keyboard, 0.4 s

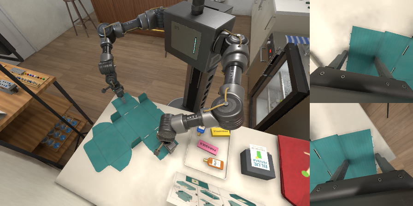R -324 836 676, 5 100 -6, -64 8 76, 81. L -6 836 297, -5 100 7, -64 -9 76, 81. Base. Camera 852, -7 80 59, 100 8 0

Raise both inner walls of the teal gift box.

R> d2 r9 s2 x1 L> a2 r9 w2 x1
